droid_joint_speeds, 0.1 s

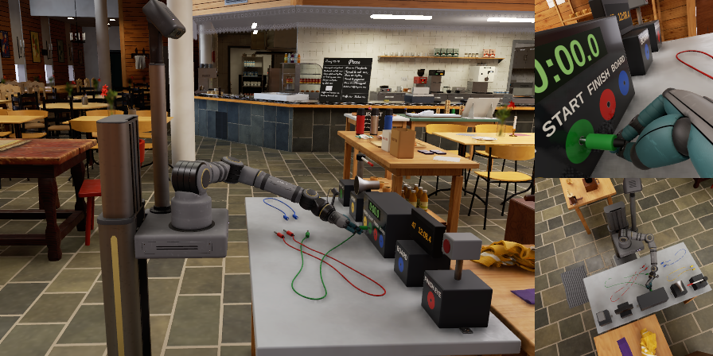R joints -69 94 -72 87 22 23 149, 638 64 37, 86 -1 -51, -1 -100 0, 0, tips 6 43 101, 14 40 105, 5 38 53. Torso joints 522. Base. Camera 208 -1450 588, 6 97 -23, 100 -6 2

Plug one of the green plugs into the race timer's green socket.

[0.10, 0.02, -0.03, -0.14, 0.00, 0.04, 0.00, 1.00, 0.000, 0.000, 0.000, 0.000, 0.000, 0.000, 0.000, 0.000, 0.000, 0.001, 0.000, 0.000, 0.00]
